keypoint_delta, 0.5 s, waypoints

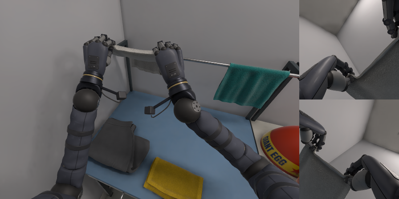R 30 174 435, -14 3 99, -31 -95 -1, 0, tips 16 41 124, 22 53 126, 5 51 125, -13 47 122, -27 49 109. L -142 170 482, 12 4 99, -11 99 -2, 0, tips 16 -43 123, 24 -55 125, 5 -53 124, -12 -49 121, -28 -51 109. Base. Head 0 42. Camera 1493, 0 67 74, 100 0 0

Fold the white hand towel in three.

R519446497505505500506505501t503532483i497481491m500491494r500500500 L519447490503507499506499500t503471484i495518491m500507496r500500500l500500500 B500500500
